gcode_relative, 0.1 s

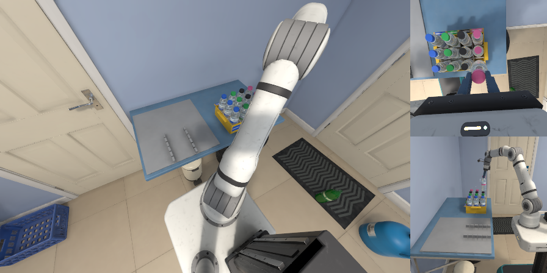R 387 -532 325, 22 -2 -98, -6 -100 1, 30. Base. Camera -12 112 692, 52 -30 -80, -50 -86 0

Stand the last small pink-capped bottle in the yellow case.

G91 G1 X-0.1 Y0.0 Z-12.8 A0.0 B0.0 C0.0 S18.3
